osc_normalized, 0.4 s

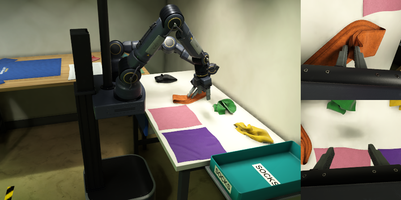R 481 -231 942, 21 2 -98, 9 -100 0, 79. L 507 -8 830, -55 10 -83, -82 16 56, 15. Base. Camera -187 -1434 1568, 25 86 -44, 96 -28 1

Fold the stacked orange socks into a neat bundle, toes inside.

[0.000, 0.000, 0.000, 0.000, 0.000, 0.000, -0.43, 0.130, 0.004, 0.026, -0.018, -0.116, 0.038, 0.67, 0.000, 0.000, 0.000]
